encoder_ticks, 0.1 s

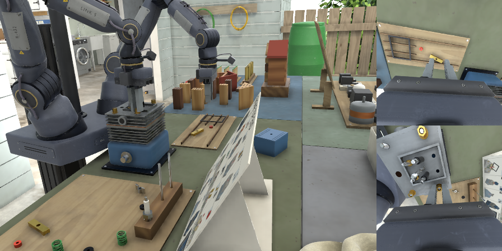R joints -15 19 16 115 -26 61 137, 354 -88 204, 0 0 -100, 100 -2 0, 13. L joints 12 25 16 104 -32 57 -147, 446 243 154, 0 0 -100, 22 -98 0, 26. Torso joints 524. Base. Camera 926 -806 462, -45 82 -34, 88 47 -5
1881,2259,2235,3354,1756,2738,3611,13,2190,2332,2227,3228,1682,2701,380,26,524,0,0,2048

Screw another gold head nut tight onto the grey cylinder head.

1845,2256,2190,3355,1770,2731,3893,28,2190,2332,2227,3229,1682,2700,380,26,524,0,0,2048
